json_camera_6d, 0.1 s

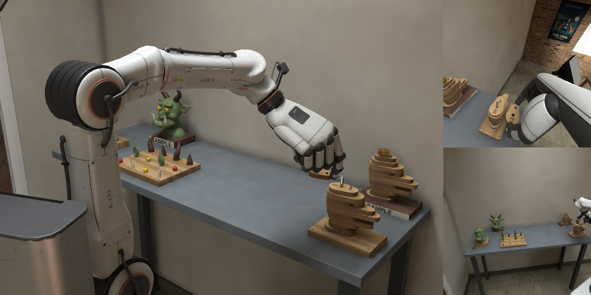R 232 48 1160, 26 77 59, 75 22 -62, 34, tips 21 28 176, 21 103 178, 9 64 92, -14 59 82, -31 58 74. Base. Camera 1513, -1 -94 -35
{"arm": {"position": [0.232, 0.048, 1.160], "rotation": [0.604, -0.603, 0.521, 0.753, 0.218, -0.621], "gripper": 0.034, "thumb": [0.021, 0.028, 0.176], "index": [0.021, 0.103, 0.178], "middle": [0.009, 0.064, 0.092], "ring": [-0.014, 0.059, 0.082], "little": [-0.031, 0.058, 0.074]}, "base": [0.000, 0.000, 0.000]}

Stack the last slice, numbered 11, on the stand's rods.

{"arm": {"position": [0.247, 0.047, 1.139], "rotation": [0.633, -0.493, 0.596, 0.753, 0.215, -0.622], "gripper": 0.019, "thumb": [0.022, 0.035, 0.176], "index": [0.021, 0.096, 0.177], "middle": [0.009, 0.064, 0.092], "ring": [-0.015, 0.060, 0.082], "little": [-0.030, 0.058, 0.074]}, "base": [0.000, 0.000, 0.000]}
